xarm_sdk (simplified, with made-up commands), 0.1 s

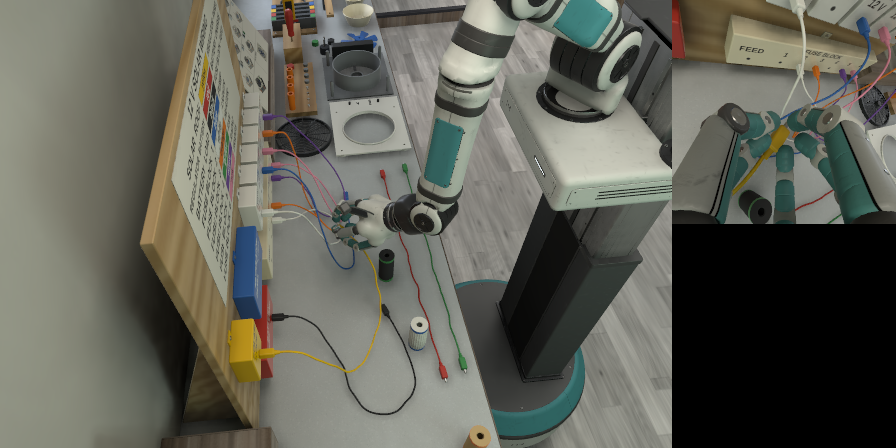R 530 70 234, 64 -47 -61, -71 -66 -24, 23, tips 0 -19 147, 18 -6 146, 11 15 146, -11 17 147, -19 -7 147. Base. Camera 561 767 1059, -1 -65 -76, -100 8 -5
arm.set_servo_cartesian([530.0, 69.9, 233.9, -158.5, -48.8, -64.0])
arm.set_gripper_position(122)
arm.move_thumb(0.0, -19.2, 146.6)
arm.move_index(18.1, -5.8, 146.4)
arm.move_middle(10.6, 15.2, 146.3)
arm.move_ring(-11.0, 17.0, 146.9)
arm.move_little(-19.0, -7.3, 147.0)
base.move(0.0, 0.0, 0.0)

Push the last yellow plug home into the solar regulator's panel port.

arm.set_servo_cartesian([548.6, 112.6, 245.4, -158.4, -48.5, -55.0])
arm.set_gripper_position(109)
arm.move_thumb(0.0, -19.2, 147.0)
arm.move_index(17.7, -6.0, 146.6)
arm.move_middle(11.0, 15.0, 146.6)
arm.move_ring(-14.6, 5.7, 143.6)
arm.move_little(-12.4, 2.7, 142.9)
